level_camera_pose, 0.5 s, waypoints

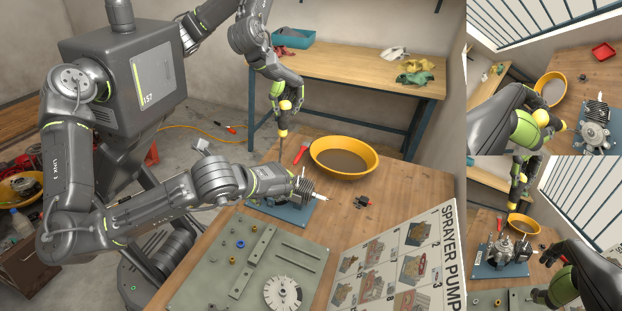R 72 469 483, 15 94 30, 84 -28 47, 45, tips 15 16 124, 24 77 125, 6 77 125, -10 41 66, -22 39 59. L 128 373 692, 0 100 1, -95 0 -31, 22, tips 15 -28 124, 22 -65 125, 4 -65 126, -13 -60 122, -28 -61 109. Base. Camera 1476, -1 60 80, 100 2 0
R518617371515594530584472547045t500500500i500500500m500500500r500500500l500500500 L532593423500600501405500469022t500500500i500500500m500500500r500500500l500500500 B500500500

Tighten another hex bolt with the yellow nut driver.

Rt500499500i500501500l501500500 L532593423500600501402500478007t503473490i499517494m501511496
